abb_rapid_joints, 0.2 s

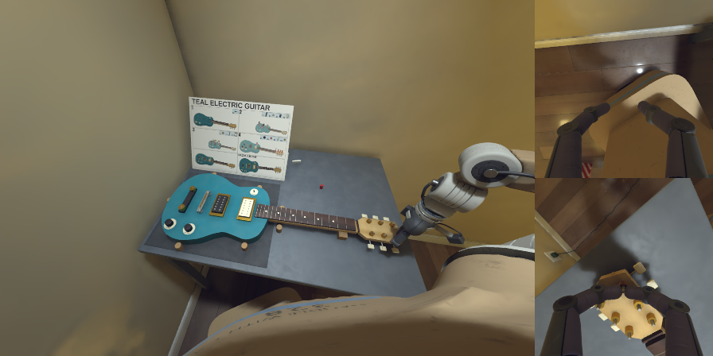R joints 93 99 -115 129 -72 -15 8, 169 -481 808, 0 -1 -100, -34 94 -1, 2, tips 0 -10 128, 0 8 128. L joints 16 27 -120 51 0 -20 -97, 50 330 430, 0 0 -100, 84 -54 0, 40, tips 0 28 146, 0 -28 147. Torso joints 479. Base. Head -20 49. Camera 93 -28 1346, 62 -23 -75, -34 -94 0
T_ROB_R: MoveAbsJ [93.5,99.2,-115.4,129.3,-71.9,-15.2,8.0], vmax, fine, tool0;
T_ROB_R: g_MoveTo 2.1;
T_ROB_R: Set_thumb [0.0,-10.4,127.8];
T_ROB_R: Set_index [0.0,8.3,128.3];
T_ROB_L: MoveAbsJ [15.9,27.2,-119.5,51.0,0.3,-20.4,-96.9], vmax, fine, tool0;
T_ROB_L: g_MoveTo 39.8;
T_ROB_L: Set_thumb [0.0,28.4,146.0];
T_ROB_L: Set_index [0.0,-27.9,146.5];
Set_torso [479.4];
Set_base [0.0,0.0,0.0];
Set_head [-20.1,48.6];

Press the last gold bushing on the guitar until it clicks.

T_ROB_R: MoveAbsJ [93.6,99.5,-114.7,129.5,-72.7,-14.8,8.0], vmax, fine, tool0;
T_ROB_R: g_MoveTo 1.2;
T_ROB_R: Set_thumb [0.0,-10.9,125.7];
T_ROB_R: Set_index [0.0,8.3,126.2];
T_ROB_L: g_MoveTo 40.0;
T_ROB_L: Set_index [0.0,-28.3,146.3];
Set_base [-0.1,0.0,0.0];
